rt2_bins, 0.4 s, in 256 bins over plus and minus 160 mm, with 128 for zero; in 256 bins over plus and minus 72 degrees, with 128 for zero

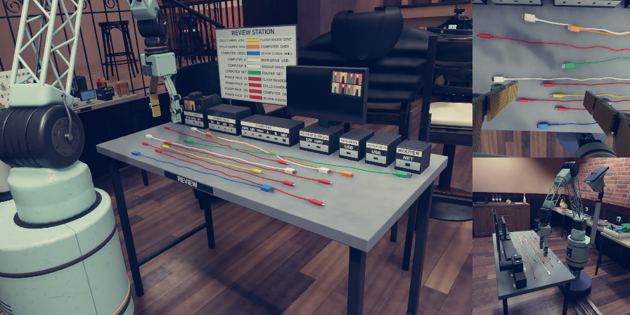R 597 302 119, 1 1 -100, -12 -99 -1, 140. Base. Camera -251 -874 466, 67 65 -36, 67 -74 -8

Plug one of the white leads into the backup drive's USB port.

0 132 44 120 128 128 101 139 128 128 128
